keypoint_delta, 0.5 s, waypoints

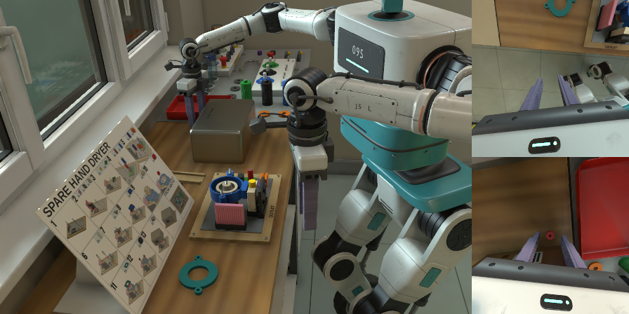R -190 724 1545, -1 100 0, 47 1 88, 55. L 95 566 747, 0 100 0, -4 0 100, 40. Base. Camera 764, -4 50 87, 100 8 0

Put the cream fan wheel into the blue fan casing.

R498523500503501499502500500 B500500500
